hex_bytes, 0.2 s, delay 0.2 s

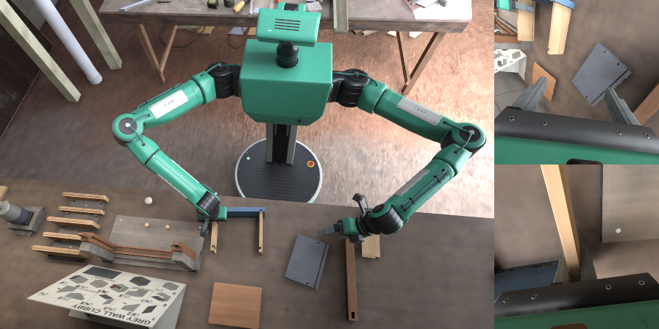R -197 1219 385, 0 100 0, -100 0 2, 12. L 235 1065 280, -65 76 -3, 76 65 4, 92. Base. Camera 1269, -5 88 47, 100 5 0

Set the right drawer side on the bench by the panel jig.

7FF7FD85C800800800FFF800800800800800800296800800800
